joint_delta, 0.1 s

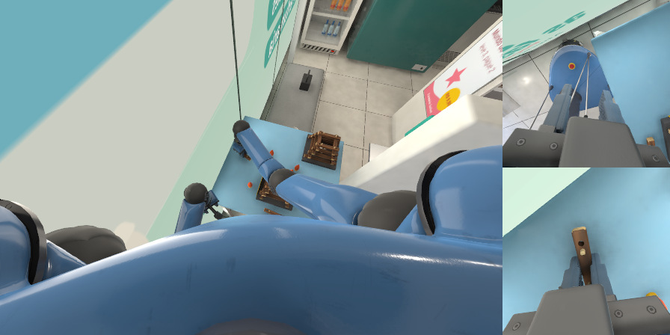R joints -23 28 57 0 -86 -20, 557 -13 34, 0 0 -100, 68 -73 0, 17. L joints -17 -26 128 0 -102 47, 265 162 84, 0 0 -100, 50 -86 0, 42. Torso joints 756. Base. Camera 90 -6 860, 41 -5 -91, -11 -99 0

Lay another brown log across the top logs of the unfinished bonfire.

R550460615500425530483 L500500500500500500500 B500500500
